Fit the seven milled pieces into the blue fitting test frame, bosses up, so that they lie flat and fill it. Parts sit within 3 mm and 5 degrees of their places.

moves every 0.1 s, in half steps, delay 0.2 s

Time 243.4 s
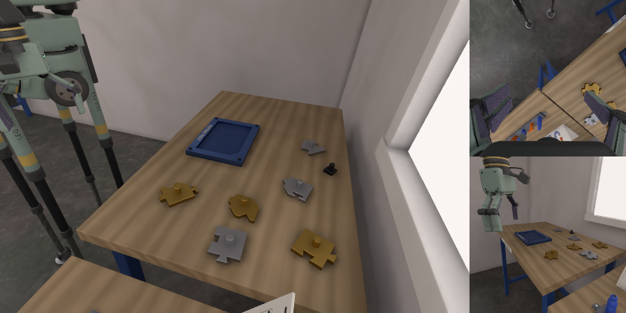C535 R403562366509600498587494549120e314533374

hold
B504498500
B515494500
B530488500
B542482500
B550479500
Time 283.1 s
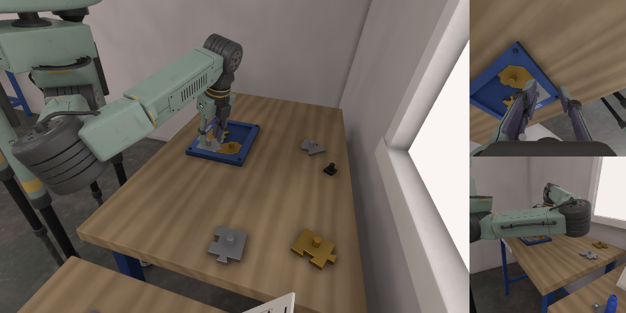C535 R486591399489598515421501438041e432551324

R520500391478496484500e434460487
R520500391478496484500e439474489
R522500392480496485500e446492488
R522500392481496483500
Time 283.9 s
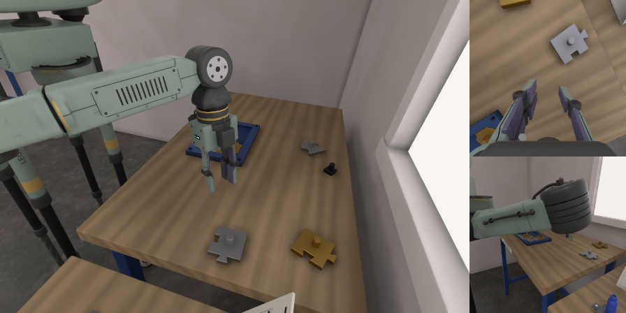C535 R496591353513598488426502433040e408546318

R514516428485498489500
R509518454491498492500
R506512481
R502508494
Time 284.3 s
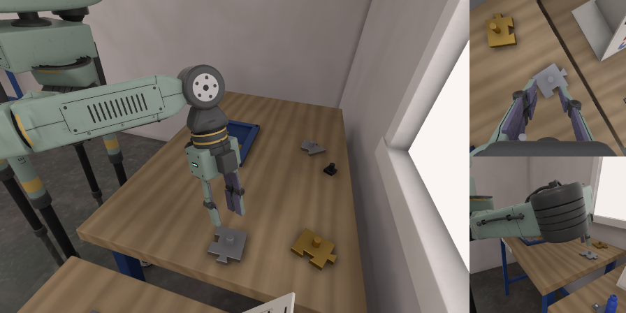C535 R499594334522595477427500431041e402549317

hold
hold
hold
hold
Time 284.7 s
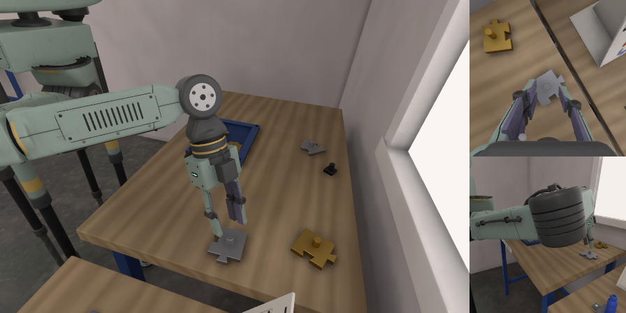C535 R500596333523594476428500431041e401549317

hold
R503512499
R504524495
R507532494
R508534492
R508530492
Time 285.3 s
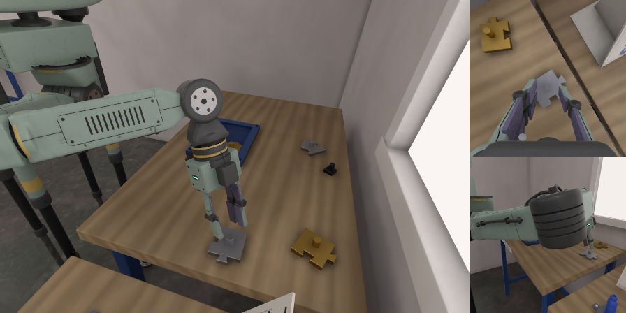C535 R501599332523594476428500431041e402551316

R505524493498500499490
R503514497
R503506499
hold
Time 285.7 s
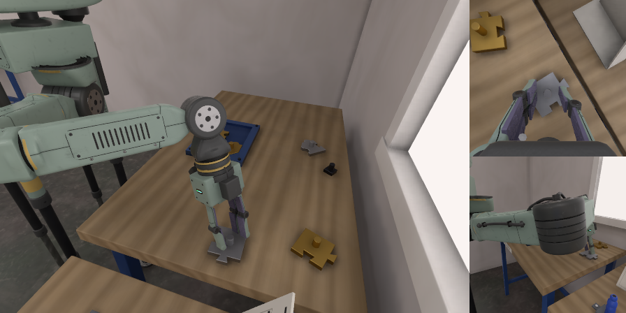C535 R502605331524594475428500431036e402553316

hold
R500500500500500500470
hold
hold
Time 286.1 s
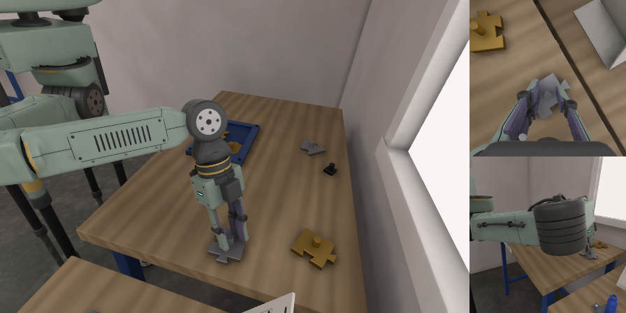C535 R502605331524594475428500431030e403553316

hold
hold
hold
hold
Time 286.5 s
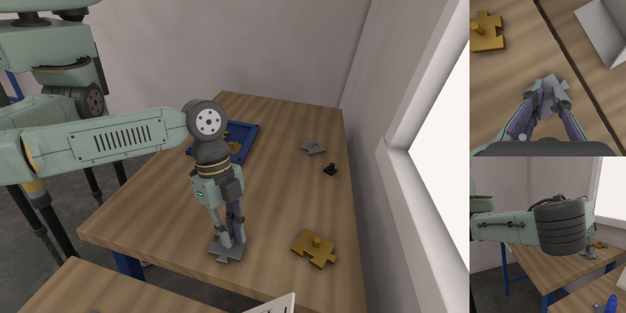C535 R502605331524594475428500431016e403553316

hold
R500492500
R499480502
R498462514500496500500
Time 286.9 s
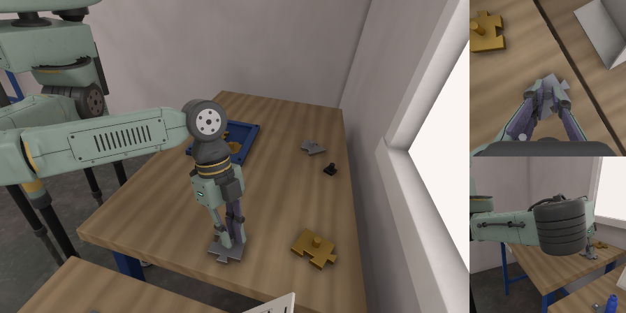C535 R502605331524594475428500431015e403553316

R498448534500490500500
R497444562500480500500
R495450587500470500500
R495466602500464500500e522492505
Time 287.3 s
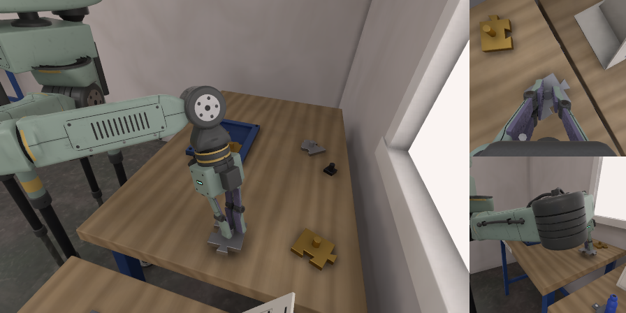C535 R502597335525594476431500428015e403549317

R495482609502462501500
R495494609502464501500
R495498609500462500500
R497498610500462500500
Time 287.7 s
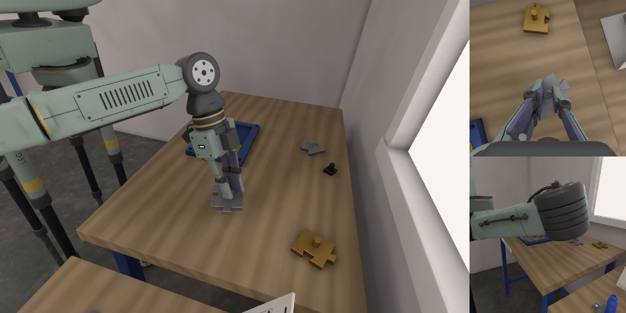C535 R500591359530594484454500411015e408547318

R496500607502464501500
R495500609502464501500
R493500608500462500500
R494500606500462500500
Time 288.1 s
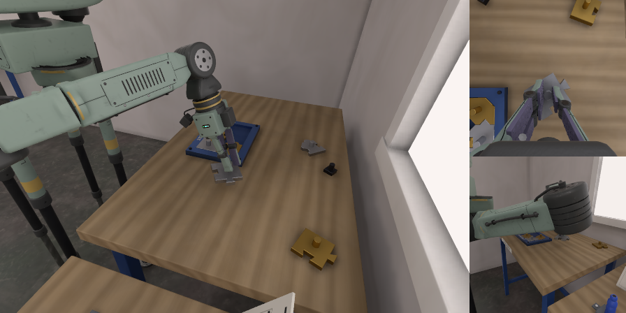C535 R499591383533594493480500402015e418546320

R495500609502462501500
R495498609502464501500
R493498608500464500500
R494498606501464498500
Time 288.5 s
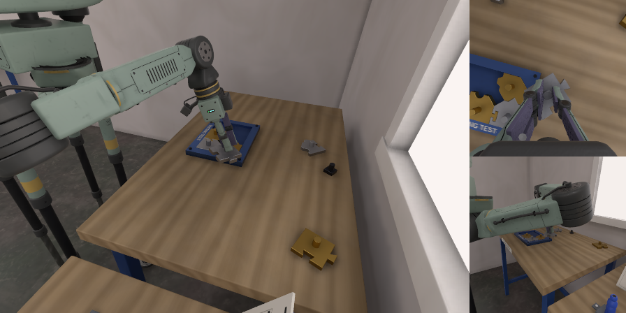C535 R498591403534594501504500400015e432544326

R496500607503464499500
R494500604502464501500
R494500604500464500500
R493498608500462500500
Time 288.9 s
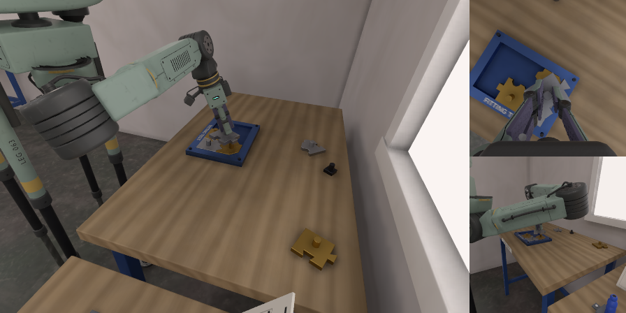C535 R496591426533594510530500405015e448543336

R493500608503462499500
R494506600503466499500
R495512587500470500500
R496520559500480500500e539518541
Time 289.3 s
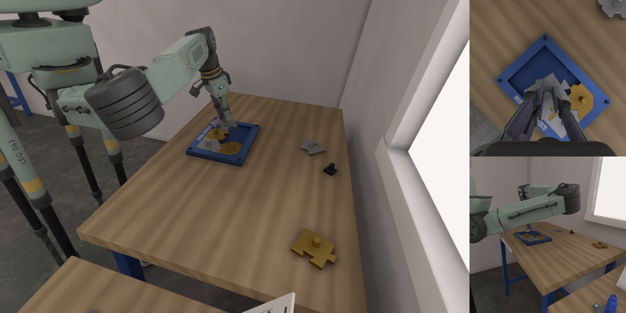C535 R494591451528594520557500418015e462542350

R497526532503490499500e521522518
R500526511503496499500
R498524504
R500516500
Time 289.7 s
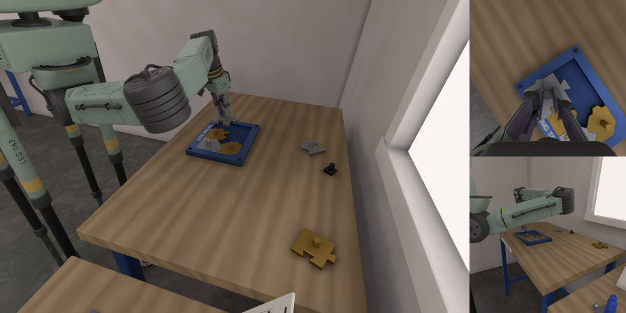C535 R494596459526594523565500424015e467545356

R500510500
R501504498
hold
hold
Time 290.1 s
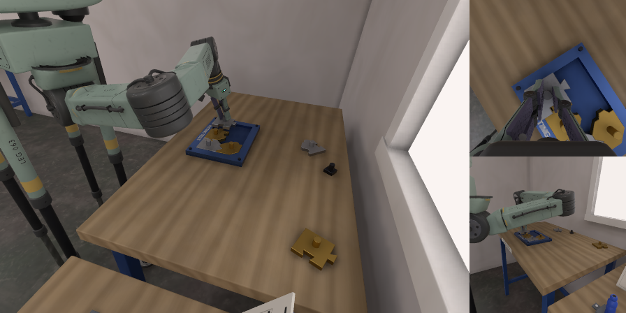C535 R494599459526594523565500424015e468547356

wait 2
R500500500
R500502500497500501500
R500504500
R500506500
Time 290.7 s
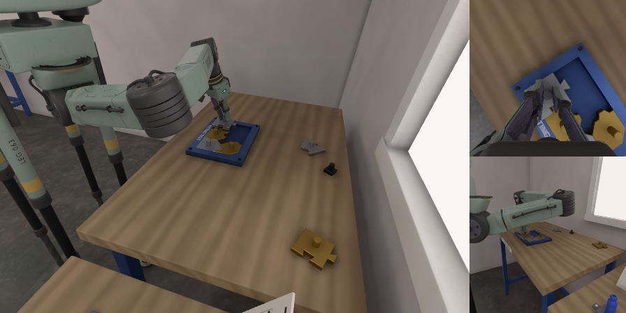C535 R494599459526594522565500424015e468546356

R501508498
R501510498
R500510500
R500508500
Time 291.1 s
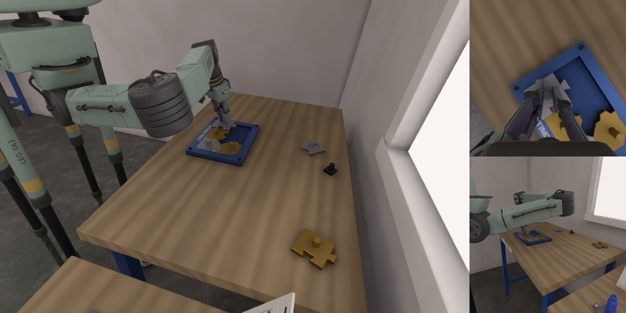C535 R494601459526594522565500424015e468547356

R500508500
R500506500
hold
hold
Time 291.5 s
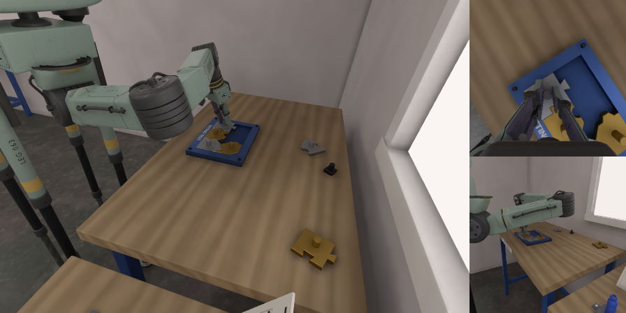C535 R494603459526594522565500424015e468548356

R500502500500500500510
R500502500500500500509
hold
hold
hold
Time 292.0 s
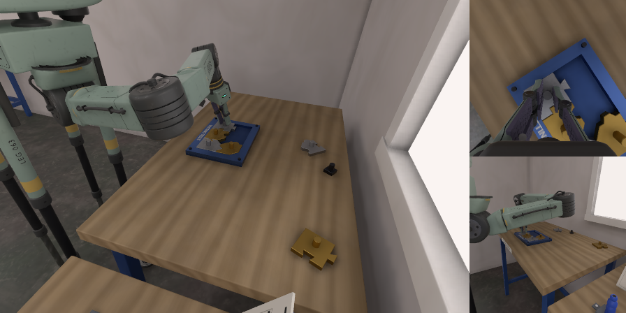C535 R494603459526594522565500424023e468548356

hold
R500490500
R500480500
R501466498
R505456498
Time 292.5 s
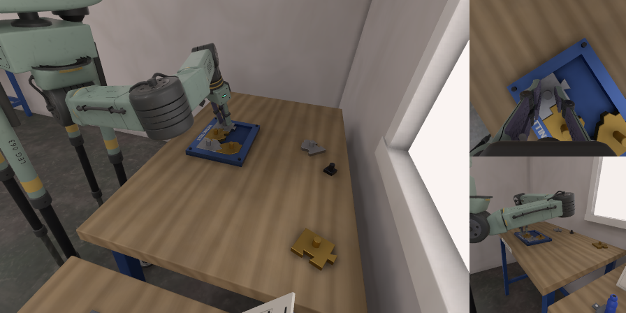C535 R494602459526594522565500424025e468547356

R523454492500508500500
R544462484500518500516
R570476473501528498500
R589488466501534498500
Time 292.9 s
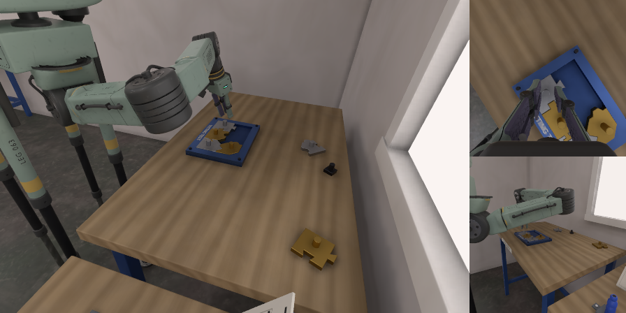C535 R497593458527594521562500422025e467543356

R599496462501538498500
R602500461501540498500
R600502460501540498500
R600500460502540496500
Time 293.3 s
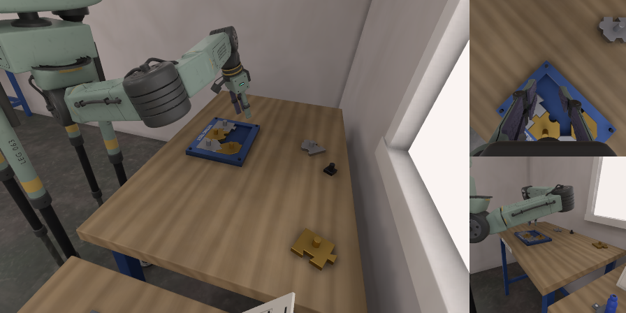C535 R516591451532594514540500409041e467542358

R603500462500540496500
R601500463500538496500
R602502461500538496500
R602504459500540496500
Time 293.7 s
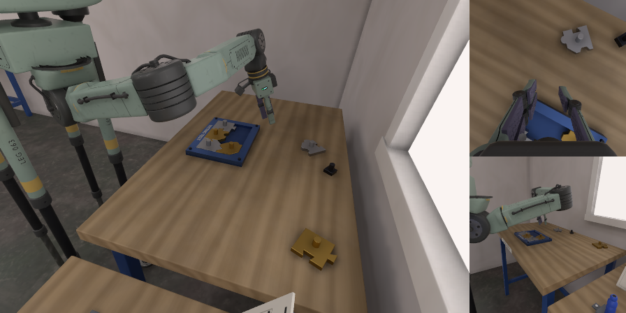C535 R537591443535593505513500401041e471541364

R596510463499538497500
R591516465499536497500
R567518475499528497500
R544516484500518496500
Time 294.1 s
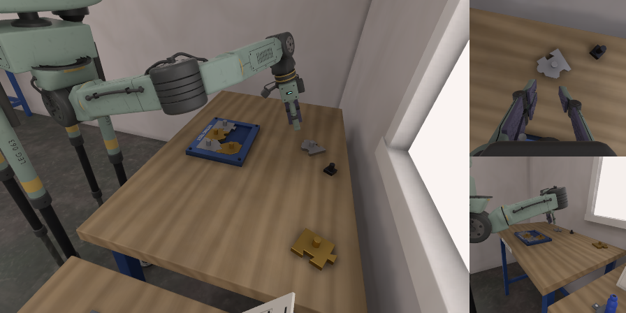C535 R558592435536593494484500401041e476543374

R520512493
R505508498
hold
hold
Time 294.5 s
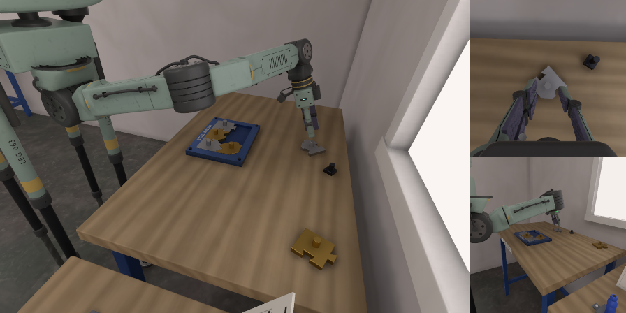C535 R567595432536593490474500404041e478545377

hold
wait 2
R505512498
R510522498
R514532497
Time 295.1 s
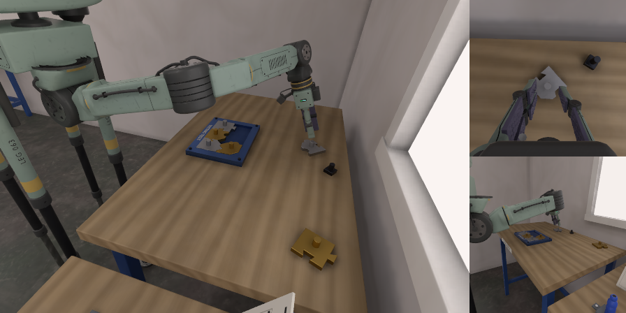C535 R567596432537592490474500404041e478545377

R514534497
R512530497
R508522497500500500490
R504514500
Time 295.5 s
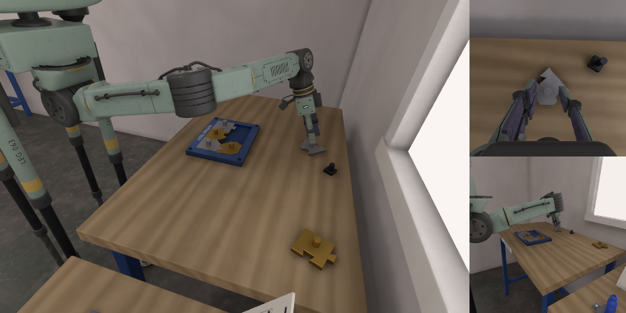C535 R570603431537593490474500404041e479549378

R503508499
hold
hold
R500500500500500500470
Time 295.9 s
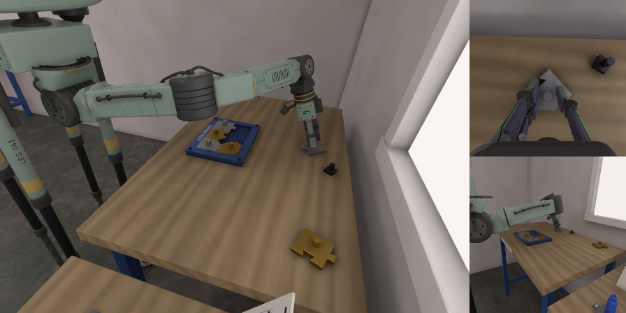C535 R570605431537593490474500404031e479550378

hold
hold
hold
hold
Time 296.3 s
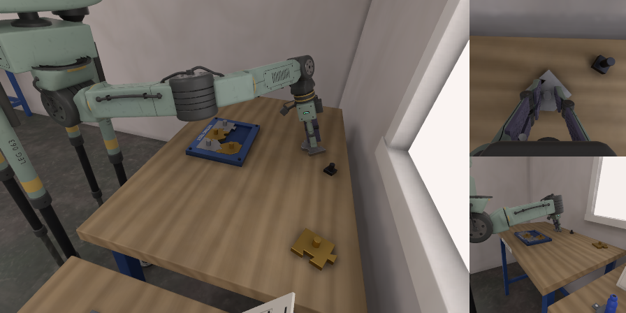C535 R570605431537593490474500404016e479550378

hold
hold
hold
R500490500
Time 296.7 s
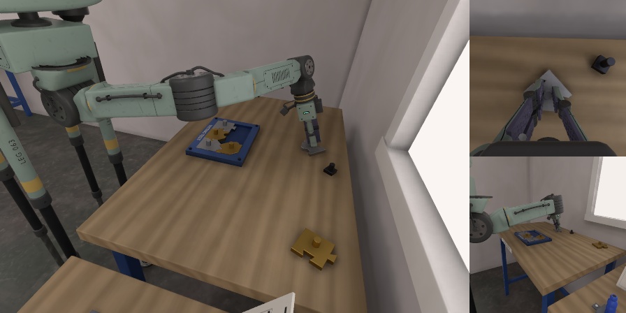C535 R570605431537593490474500404015e479550378

R497480501
R486462503500496500500
R471448503500490500500e486480477
R444444504500480500500
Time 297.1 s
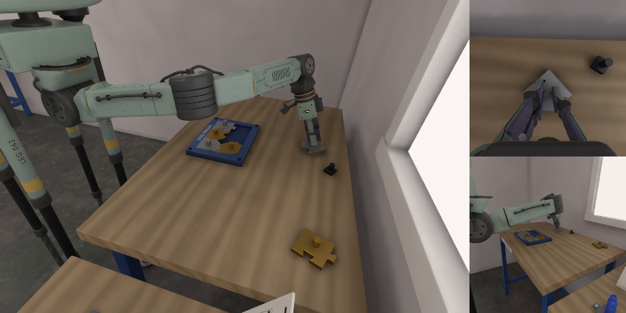C535 R570603431537593490474500403015e479548378

R421452507500472500500
R405466507500466500500
R400482509499464502500
R402494510501464503500
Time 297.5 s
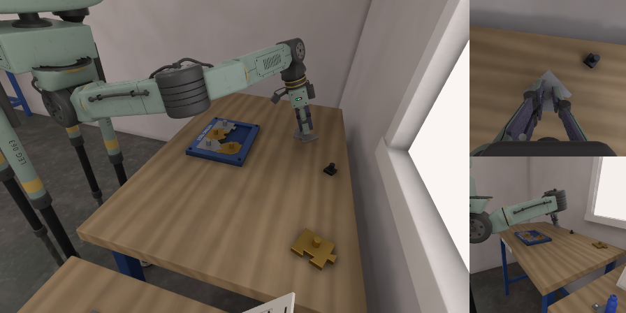C535 R557592432539592496490500400015e472543365

R400498509501464503500
R400500509499466502500
R400500509499464502500
R400502509501464503500
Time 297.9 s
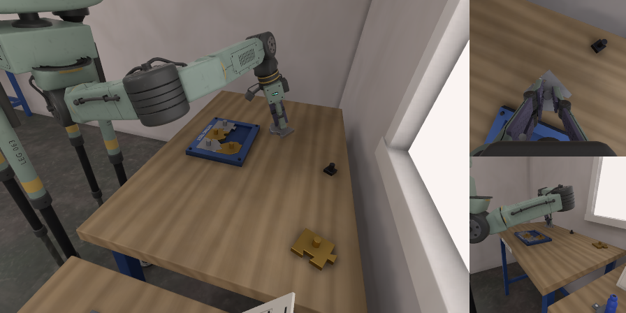C535 R536590434538592506516500401015e463542352

R398504509501464503500
R405508509499466502500
R417514510499470502500
R443522506501480503500
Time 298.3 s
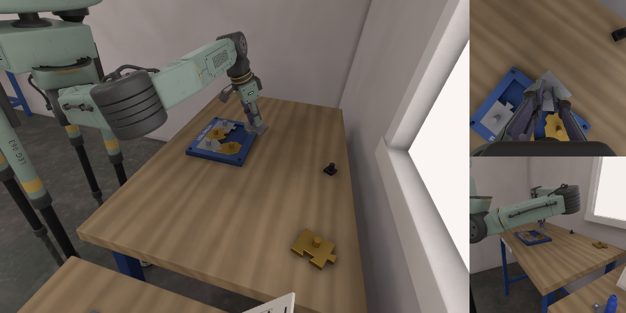C535 R515591435535592516540500408015e456543343

R471526503501488503500
R488528502
R495526502
R497516501
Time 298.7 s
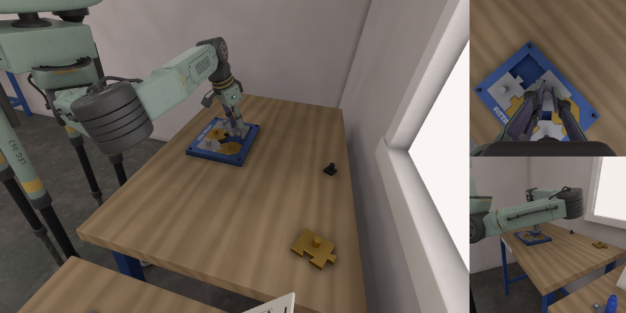C535 R504596436532593520552500415015e453547339

R500508500e504514500
Re503510499
hold
R500500500
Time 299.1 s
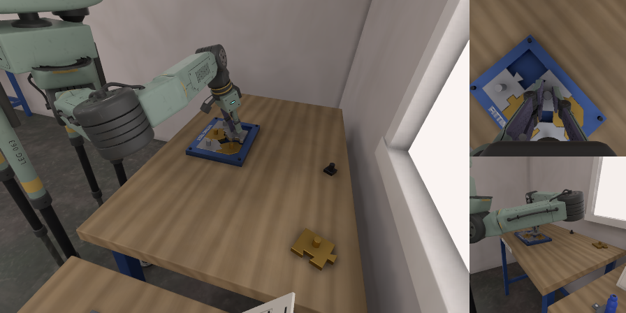C535 R504599436532593520552500415015e454549339

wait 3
R500500500
R500502500
R500506500502500501500
R500508500
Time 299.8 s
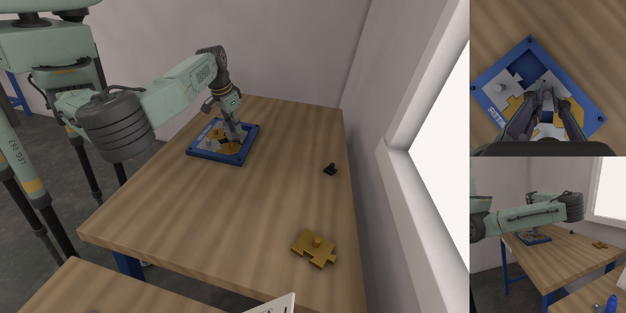C535 R504599436532593520552500415015e454549339

R500508500
R498508499
R498510499
R500510500
